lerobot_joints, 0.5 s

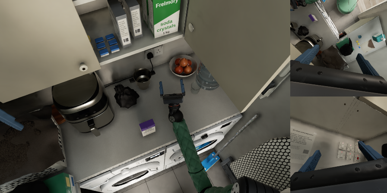R joints 1 0 44 121 37 15 110, 509 -708 1217, 39 -61 69, -92 -25 30, 110. L joints 154 9 -118 70 -28 103 -128, 638 -73 1791, 0 0 -100, 0 100 0, 110. Torso joints 829. Camera 350 -118 2088, 26 -44 -86, -92 -39 -7
{"right_j1.pos": 1.4, "right_j2.pos": 0.1, "right_j3.pos": 44.1, "right_j4.pos": 121.2, "right_j5.pos": 36.7, "right_j6.pos": 15.2, "right_j7.pos": 109.8, "right_grip.pos": 100, "left_j1.pos": 153.8, "left_j2.pos": 9.0, "left_j3.pos": -118.0, "left_j4.pos": 69.9, "left_j5.pos": -27.9, "left_j6.pos": 103.1, "left_j7.pos": -128.1, "left_grip.pos": 100, "t1.pos": 829.2}

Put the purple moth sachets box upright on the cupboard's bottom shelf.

{"right_j1.pos": 2.7, "right_j2.pos": -3.8, "right_j3.pos": 47.4, "right_j4.pos": 127.5, "right_j5.pos": 37.4, "right_j6.pos": -12.5, "right_j7.pos": 107.7, "right_grip.pos": 100, "left_j1.pos": 153.8, "left_j2.pos": 8.9, "left_j3.pos": -118.0, "left_j4.pos": 69.9, "left_j5.pos": -27.9, "left_j6.pos": 103.1, "left_j7.pos": -128.1, "left_grip.pos": 100, "t1.pos": 829.2}
